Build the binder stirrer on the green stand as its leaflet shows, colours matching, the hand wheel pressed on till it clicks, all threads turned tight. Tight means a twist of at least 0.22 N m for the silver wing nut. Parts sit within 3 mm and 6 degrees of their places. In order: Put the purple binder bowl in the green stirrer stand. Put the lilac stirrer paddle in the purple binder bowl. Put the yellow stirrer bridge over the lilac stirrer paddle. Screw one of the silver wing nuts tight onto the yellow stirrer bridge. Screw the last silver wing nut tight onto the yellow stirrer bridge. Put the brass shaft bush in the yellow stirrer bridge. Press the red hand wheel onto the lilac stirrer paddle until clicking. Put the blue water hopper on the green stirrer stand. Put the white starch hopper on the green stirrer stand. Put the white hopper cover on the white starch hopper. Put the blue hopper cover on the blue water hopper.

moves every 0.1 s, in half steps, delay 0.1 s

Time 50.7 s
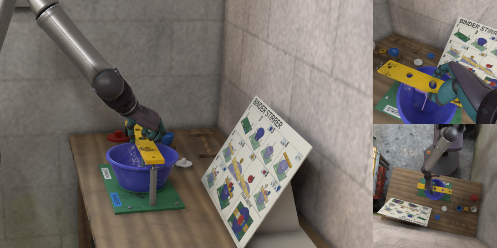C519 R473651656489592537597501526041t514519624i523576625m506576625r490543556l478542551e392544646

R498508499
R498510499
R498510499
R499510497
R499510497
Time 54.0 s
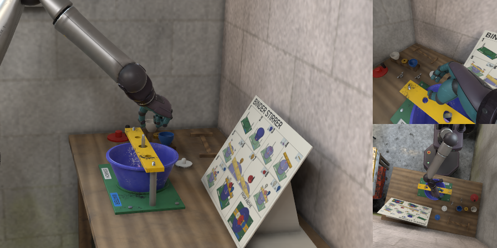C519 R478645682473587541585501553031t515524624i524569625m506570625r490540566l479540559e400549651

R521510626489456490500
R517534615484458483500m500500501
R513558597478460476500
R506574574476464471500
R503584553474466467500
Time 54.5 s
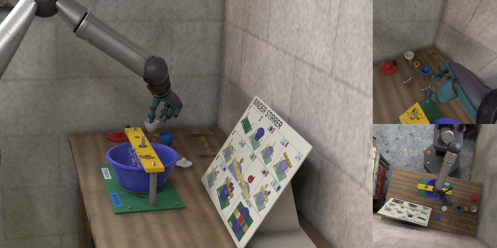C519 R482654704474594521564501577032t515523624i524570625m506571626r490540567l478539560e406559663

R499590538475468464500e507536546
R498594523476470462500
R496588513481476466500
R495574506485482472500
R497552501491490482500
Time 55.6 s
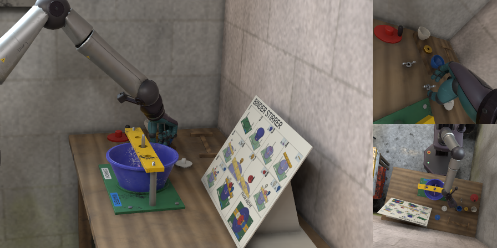C519 R483677710500600500545500589032t515523624i524570625m506570626r490540567l478539560e408567671

R500530496500498500500
R502540496
R501536498
R498522499
hold
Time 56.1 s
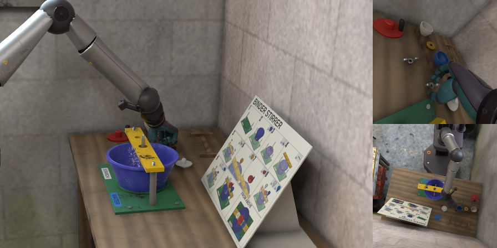C519 R483683710500600500544500590032t515523624i524570625m506570626r490540567l478539560e412570671

hold
R499500497
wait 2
R499500497t500505500i500495500m500494500
R498502499
Ri500494500m500494500e499506506
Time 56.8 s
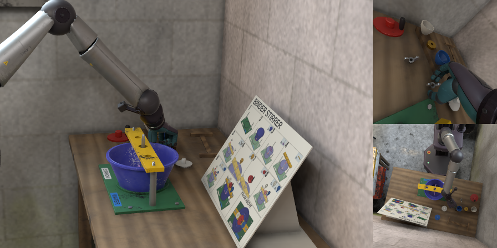C519 R483684709500600500544500590025t515527624i524566626m506566626r490540567l478539560e412571671

Rt500504500i500494500m500494500
R499498497t500504500i500494500m500494500
Rt500504500i500494500m500494500
Rt500504500i500494500m500494500
Rt500504500i500494500m500497500
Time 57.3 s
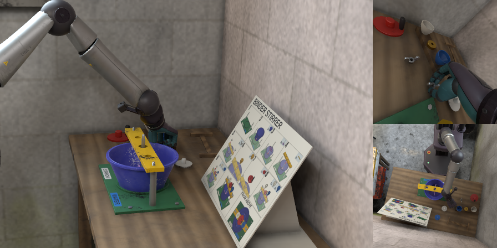C519 R483684709500600500544500590012t515531625i524558626m506559626r490540567l478539560e412571671

Rt499500500i500494500m500500499
Rt500504499i500498499m500497498r500500499
R499488497t500508497i499497498m500495497r500500498l501500498
R498466495500496500500t501511497m500494498r500500497l501500497
R499436488501490498500t501510497i499497498r500500497
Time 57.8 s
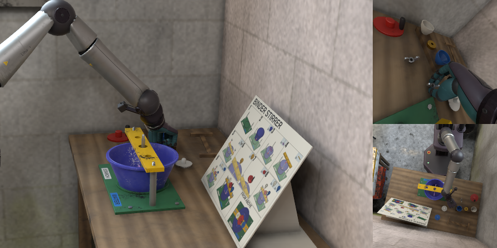C519 R483683709500600500544500590010t515532624i524556626m506558625r490540565l479539558e411570671

R499410475501484498500t501509498i499496499r500500497l501500497
R499398453500478500500r500500497e476454471
R498398430500474500500r500500497l501500498e481456462
R497410410499472502500t501510497i499495498m500494498r500500497l500500498e489460454
R498422394499472502500t501511497i499494498l500500498e499466446
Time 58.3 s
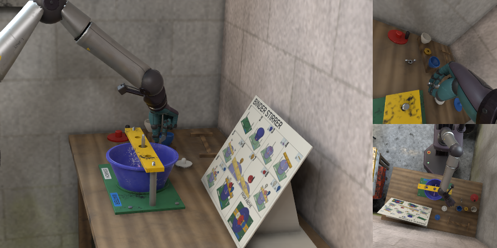C519 R483663699501600500529500596009t516532624i524556626m506558626r490540561l479539555e406560664

R498436386501470503500t501512496m499493497r500501497l500500498e507474445
R498446377502470501500l500501498e514482444
R497456374502468501500r500501498
R498462372500468500500r500501498l500501499
R499468370499468502500
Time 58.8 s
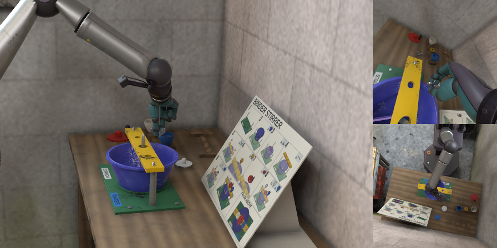C519 R482652674501600500507500600009t516533624i524556626m506557626r490541557l479540552e408556652

R497472369499468502500
R497476369499470502500t500511497r499501499l500501499e528512451
R497478369499470502500e529514454
R497480369500470500500e532518453
R497482369500472500500
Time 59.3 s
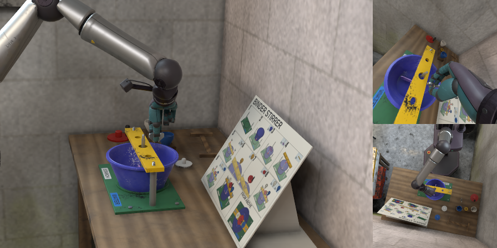C519 R483646646500600500484500599009t516533624i524556626m506557626r490542556l478541551e414557641

R495492378500474500500
R495502391499478502500
R497514416499482502500
R498526445499488502500
R499526470500492500500
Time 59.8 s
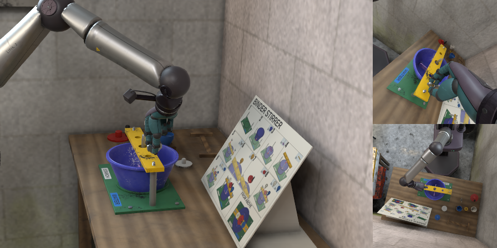C519 R482647625500600500469500595009t516533624i524556626m506557626r490542556l478541551e420562631

R499518488
hold
R498500499498500499500
hold
hold
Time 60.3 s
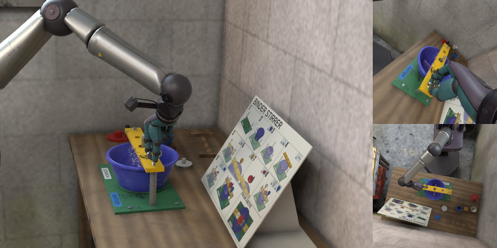C519 R482650623500600500467500595009t516533624i524556626m506557626r490542556l478541551e422563630

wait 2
R496498498504500497500
R495498497507500495500
R495500497510500494500
hold
R497504501
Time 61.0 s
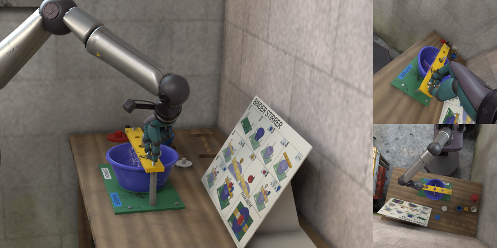C519 R482650623502600503468498595009t516533624i524556626m506557626r490542556l478541551e421562629

R498506499m500494498r500501500
R498510499
R498512499i498494497
R497510501
hold
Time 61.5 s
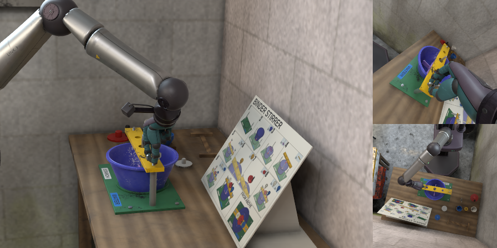C519 R482652623503600504467497594009t515533624i524555625m506557626r490543556l478541551e422563629

R498502499
hold
hold
R497502501500546500500e480480513
R499502502500594500500
R499500502500630500500
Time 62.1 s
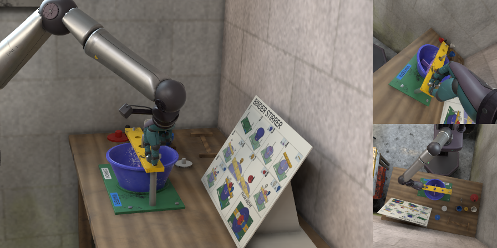C519 R482652623503600503488497599009t515532624i524555625m506557626r490543556l478541551e419560630

R499500502500640500500e422432537
R501500503500642500500
R500500500500634500500
R498500499501596498500
hold
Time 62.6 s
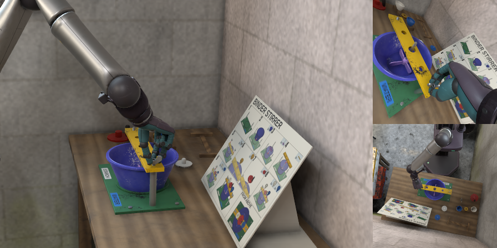C519 R482652624504600499575497566009t514532624i524555625m506557626r490543556l478541551e402547638

hold
Ri499496499m500494497
hold
R498500499500500500500
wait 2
R500498500502500505500t501506498i499498499m500497498
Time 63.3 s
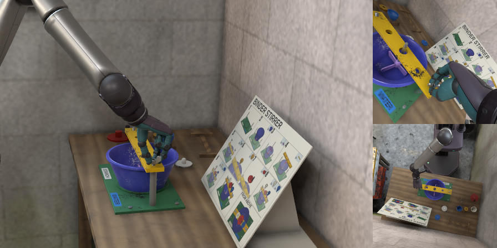C519 R482652623505600499580497560009t514532624i524555625m506558626r490543556l478541551e401546639

R501494498502500510500t501500500i500500499m500499500
R503492499t500498500i500502500m500502500
R500490500502498505500t500496500i500504500m500504500
R495492515501494503500t500491499i501513500m500513499r500499502l500499501
R490496533500488500500t500486499i500517500m500515499r500497503l501497503e493500514
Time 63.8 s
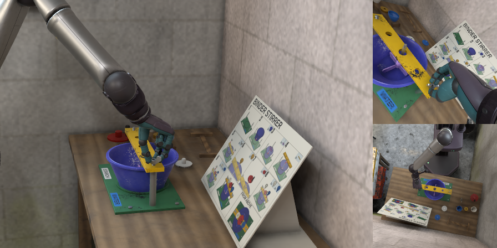C519 R482651624500600500580500560019t514527624i524560625m506563626r490542556l478541551e402547639

R499498548500484500500t501492500i500513500m500511500r500498506l501498505
R510500547500484500500r500499504l501499503
R528500538500484500500r500500503l500500502
R539500526500484500500t501504500r500500502l500500504
R543500508500484500500t501506500r500500502l500501503
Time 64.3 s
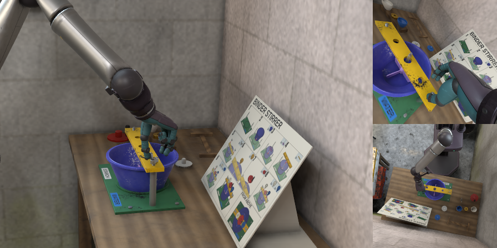C519 R486651633500600500572500569043t515515624i524573625m506574626r490540562l478539556e404549642

R541500489500484500500r500500502l500501503
R532498471501484498500t499507500r500500502l501500501
R520498459501484498500r500500502
R500500449501484498500r500500502
R483500449500484500500t496500500
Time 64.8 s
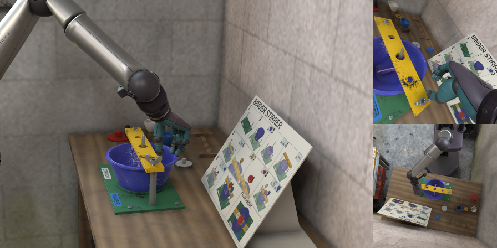C519 R492651628500600500563500577033t518525624i524573625m506574626r490540565l479539559e411554639

R464500460500484500500t496498500
R452500475500484500500t497496500
R445500493500484500500t498494500
R446500514500484500500t500494500e479484506
R457500533500484500500t501494500
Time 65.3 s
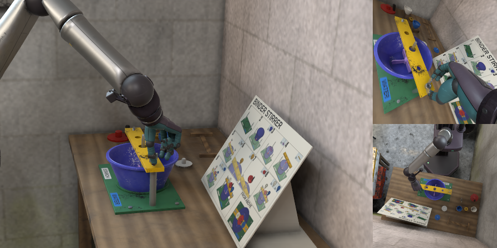C519 R483651623500600500554500584036t511522624i524573625m506574626r490540566l479539559e408551635

R471500546500484500500t503496500
R489500550502484501500t504497500
R508500548502484501500t505500500
R525500539500484500500t505502500
R537500525500484500500t504504500
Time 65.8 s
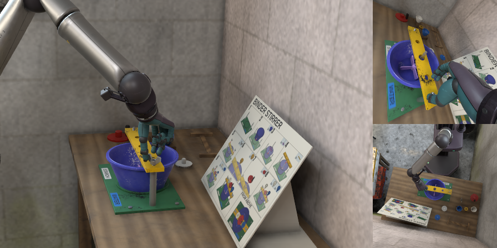C519 R482652633500600500543500590044t515515624i524573625m506574626r490540566l479539559e408551638

R543498508500484500500t502506500
R541498489500484500500t500507500
R535498470500484500500t498507500
R521500457501484498500t496506500
R502500450501484498500t494503500e524520478
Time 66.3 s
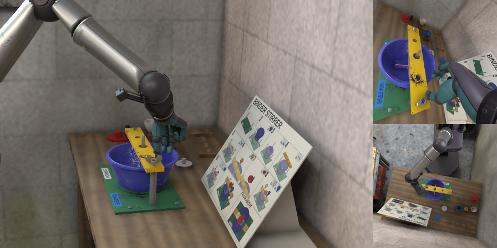C519 R489652632499600500532500595034t520524624i524573625m506574626r490540566l479539559e415557636

R484500450501484498500t494499500
R465500458500484500500t495496500
R452500470500484500500t497494501
R445500489500484500500t499494501
R446500509500484500500t501494501
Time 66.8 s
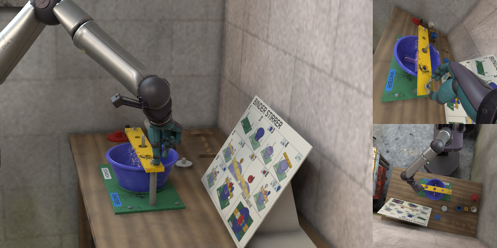C519 R483652624500600500521500598036t511523624i524573625m506574626r490540566l479539559e415556633

R456500530500484500500t503496500
R468500542499484502500t504497500
R487500549499484502500t505499500
R505500549500484500500t505502500
R525498541502484501500t504504500
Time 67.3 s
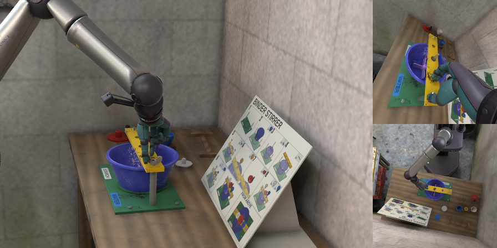C519 R478652632500600500509500600044t514514625i524573625m506574626r490540566l479539559e412554635

R536498526500484500500t503506499e531528510
R541500507500484500500t501507499
R542500492500484500500t498508499
R535500470501484498500
R524500456501484498500t494503500
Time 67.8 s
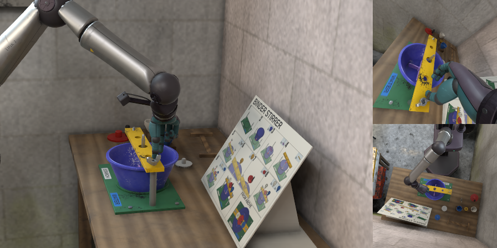C519 R486652634499600500497500600034t520524624i524573625m506574626r490540566l479539559e418560635

R503500448501484498500t494499500
R486500446500484500500
R466500455500484500500t497495501
R455500469500484500500t499494501
R447500490500484500500t500494501
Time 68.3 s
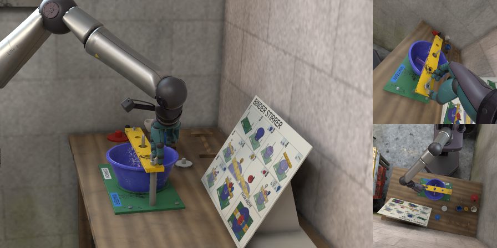C519 R483652625500600500485500599035t512523624i524573625m506574626r490540566l479539559e420561631

R447500508500484500500t502495501e480480515
R454498526500484500500t504496501e482484523
R465498539500484500500t505499500
R485498548500484500500t505501500
R503500548500484500500t504504499
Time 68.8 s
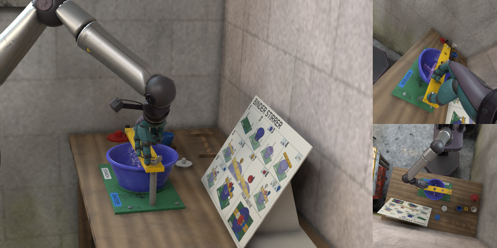C519 R475652629500600500473500596044t514514625i524573625m506574626r490540566l479539559e416558634

R523500540500484500500t503506499
R535500528500484500500t501507499
R543500508500484500500t499507499
R543500490500482500500t497506500
R536500471500482500500t495503500
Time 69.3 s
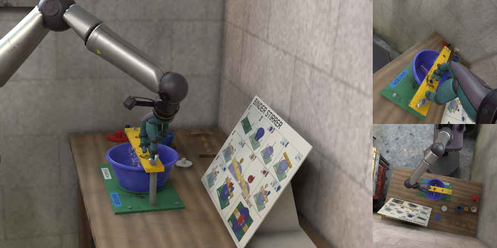C519 R482652634500600500462500592035t520524624i524573625m506574626r490540566l479539559e421563635

R526500457500484500500t494500500
R506500447500484500500t495497500
R488500447500484500500t496495501
R467500457500484500500t498494501
R456500472500484500500t500494501e488486501
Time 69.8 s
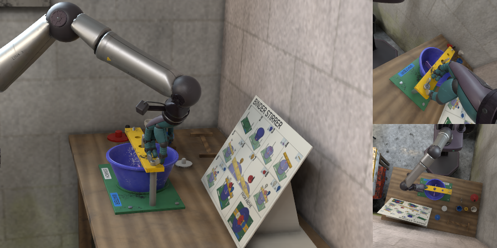C519 R483653625500600500450500587035t511523624i524573625m506574626r490540566l479539559e424567631

R451498492500484500500t502495501e483480512
R454498504500484500500t504496501e482480518
R470498507t505498500
R489500504t506501500
R519500494t505504499
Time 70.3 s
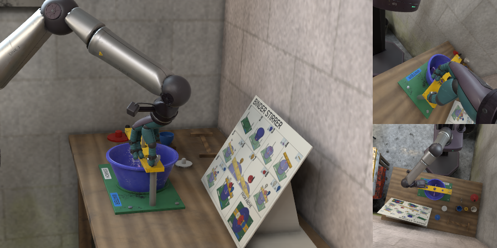C519 R476653624500600500442500582043t513515625i524573625m506574626r490540566l479539559e421563633

R540500486t504505500
R537500484t502504500
Rt499502500
hold
R500498500
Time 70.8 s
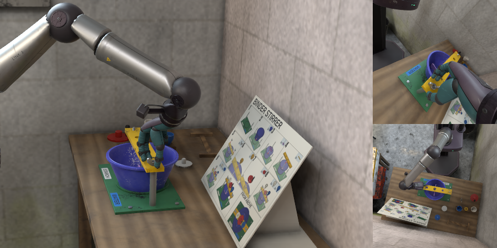C519 R481653622500600500442500582038t516520624i524573625m506574626r490540566l479539559e425567631

hold
hold
R500498500500504500500t500511500i500489501m500488500
R500498500500508500500
R500498500500510500500t500505500i500495500m500498499
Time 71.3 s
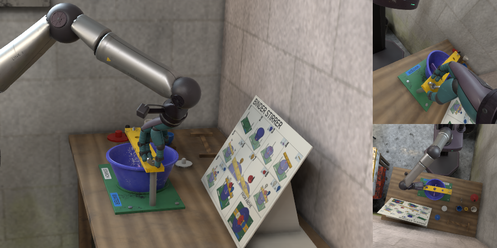C519 R482653623500600500444500583023t515528625i524566626m506565626r490540566l479539559e425567630

R498498499500514500500t501512497i499494498m500494497r500500499l500500499
R498498499500526500500t499502500i500498500m500498500r500501500l500500501
R497498501500544500500t500510497i499492498m500493498r500500499l500500499
R496498503500568500500t502521492i498487496m499489496r500500497l500500498e473468505
R496498503501588498500t502516494i499491497m499492497r500500497l501500497
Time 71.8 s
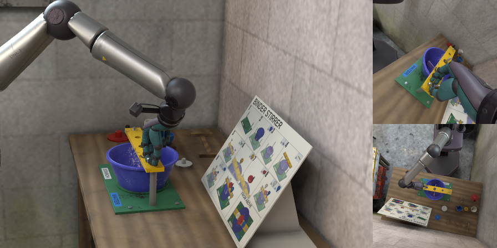C519 R482653622499600499466500594009t515535623i523557624m506561624r490540565l479539558e422564630

R497498505501600498500t502513495m499492497r500500497
R497498505501606498500t502511497i500497499m500494498r500500497l501501497
R499500506500606500500t502507498i500499500m500495499e444450528
R499500506500606500500t502505499i500500501m500497499r500500497l500500498
R500500504500606500500t502503499i500502501m500498499r500501497l500500498
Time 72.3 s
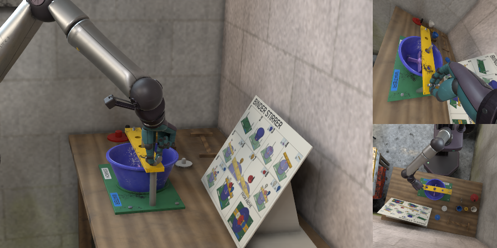C519 R482653623499600500540501592009t514534623i523556624m506560625r490540560l479540554e411553634

R500500504501604498500t502502500i500503501m500499500
R501500503501596498500t503501500l500501499e442468541
R500500500498584499500t502501500m499500500r500501501l500501500
R500500500498576499500t503501500r500501502l500500502
R500500500498572499500t503501500r500500503
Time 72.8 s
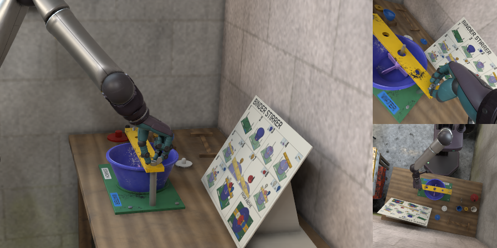C519 R482653624499600500589500546015t513530624i523559625m506562625r490541559l479541553e399546642

R500500500500570500500i500501500m500499500r500499503l500499503
R501500498500570500500t504501500
R501500498500570500500r500500502l501500502e479508565
R499500497498568499500t506502500
R499500497498556499500t507504500i500499500m499497499
